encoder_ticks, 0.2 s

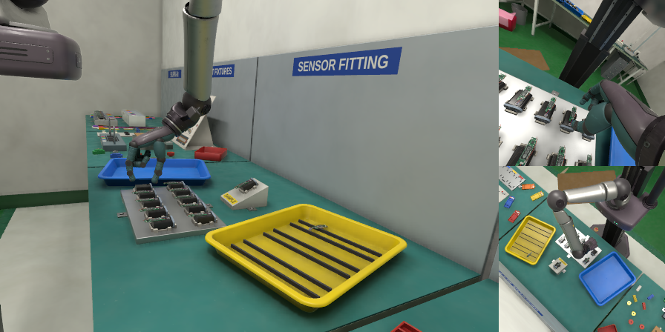R joints 28 79 36 105 135 -63 47, 284 4 872, -13 -11 -99, -99 9 12, 24, tips 14 19 126, 15 71 126, 6 43 74, -10 40 66, -21 40 59. Torso joints 863. Base. Camera 161 -777 1096, 46 86 -23, 89 -46 7
2365,2942,2454,3248,3588,1328,2579,24,14,19,126,15,71,126,6,43,74,-10,40,66,-21,40,59,863,0,0,2048

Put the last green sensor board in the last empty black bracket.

2372,2886,2486,3249,3565,1230,2456,8,15,31,125,15,63,126,6,43,74,-10,40,66,-21,40,60,863,0,0,2048
